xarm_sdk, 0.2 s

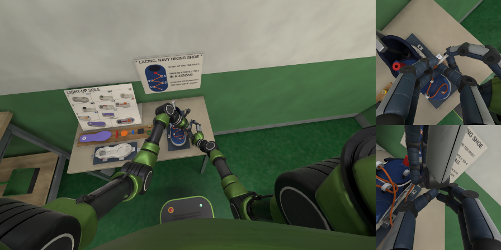R 595 -107 152, 99 11 -3, 10 -71 70, 0, tips 0 -9 145, 12 9 146, -12 2 145. L 596 -67 158, 41 -28 -87, -74 -66 -13, 0, tips 0 6 145, 12 -8 147, -12 -1 146. Base. Head -8 60. Camera 100 -10 1003, 49 -7 -87, -14 -99 0
right.set_servo_cartesian([595.0, -106.9, 151.9, 92.4, -45.7, 94.5])
right.set_gripper_position(0)
right.move_thumb(0.0, -8.7, 145.5)
right.move_index(11.5, 8.8, 146.4)
right.move_middle(-11.5, 2.1, 145.1)
left.set_servo_cartesian([596.1, -67.0, 157.8, -171.3, -28.5, -52.4])
left.set_gripper_position(0)
left.move_thumb(0.0, 5.7, 145.1)
left.move_index(11.5, -8.1, 147.2)
left.move_middle(-11.5, -0.5, 145.6)
base.move(0.0, 0.0, 0.0)
head.move(-7.9, 60.0)

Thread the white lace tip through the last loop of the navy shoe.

right.set_servo_cartesian([595.1, -106.8, 152.0, 92.4, -45.8, 94.5])
right.set_gripper_position(41)
right.move_thumb(0.0, -14.2, 145.5)
right.move_index(11.5, 13.9, 146.4)
right.move_middle(-11.5, 9.1, 145.5)
left.set_servo_cartesian([595.9, -66.8, 157.6, -171.3, -28.4, -52.4])
left.move_thumb(0.0, -7.4, 138.6)
left.move_index(11.5, 4.9, 141.8)
left.move_middle(-11.5, 7.3, 141.8)
